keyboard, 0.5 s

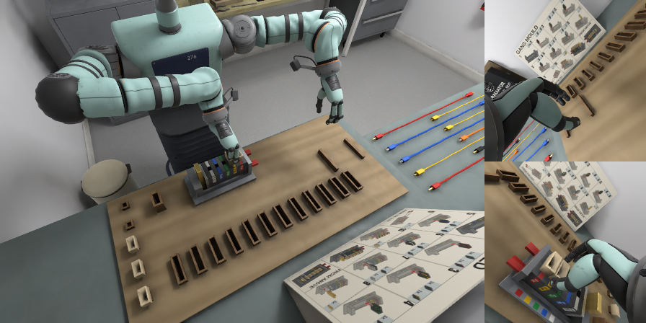R -36 539 413, 0 100 0, 45 0 -89, 19, tips 14 17 104, 13 60 105, 5 37 53. L 237 481 518, 0 100 1, -46 -1 89, 35, tips 12 -16 104, 18 -63 106, 4 -64 106. Camera 646, 0 81 59, 100 1 0

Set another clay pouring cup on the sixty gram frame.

R> d1 r1 z3 thumb 0 -17 3 index -2 17 4
